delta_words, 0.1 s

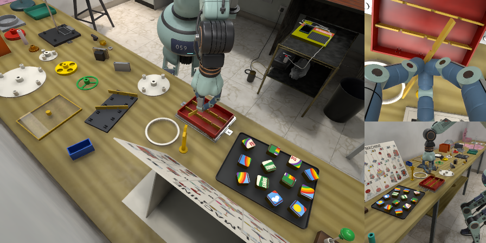R 92 512 486, 1 100 6, 57 4 -82, 0, tips 0 -9 146, 5 4 146, -6 4 145. Base. Camera 609, 3 78 63, 100 -4 0

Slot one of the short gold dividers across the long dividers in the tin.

R right 40 down 12 away 3 ccw 9 tipright 1 open 7t500515491i483489487m518489487
